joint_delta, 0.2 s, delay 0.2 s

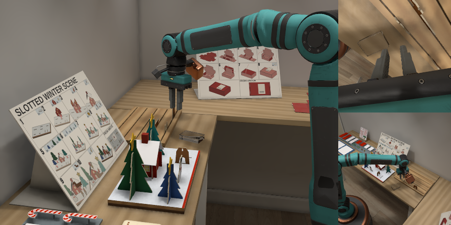R joints 24 5 99 0 77 83, 647 -254 117, -1 1 -100, 96 -29 -1, 22. Base. Camera 104 933 548, 41 -85 -33, -90 -43 0

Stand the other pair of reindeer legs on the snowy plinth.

R546569419499507259500 B500500500
